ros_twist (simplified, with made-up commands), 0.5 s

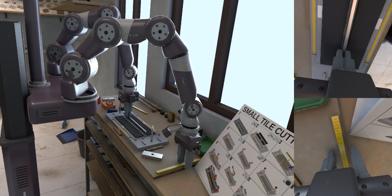R 386 -418 28, 0 0 -100, -2 -100 0, 34. L 347 6 68, -1 2 -100, -100 0 1, 5. Base. Camera -116 -946 497, 49 82 -30, 86 -50 6

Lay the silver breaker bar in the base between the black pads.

right_twist: {linear: {x: 0.000, y: 0.000, z: 0.000}, angular: {x: 0.00, y: 0.00, z: 0.00}}
right_gripper: {position: 0.034}
left_twist: {linear: {x: -0.001, y: -0.008, z: -0.020}, angular: {x: -0.02, y: -0.01, z: 0.00}}
left_gripper: {position: 0.000}
cmd_vel: {linear: {x: 0.000, y: 0.000}, angular: {z: 0.000}}
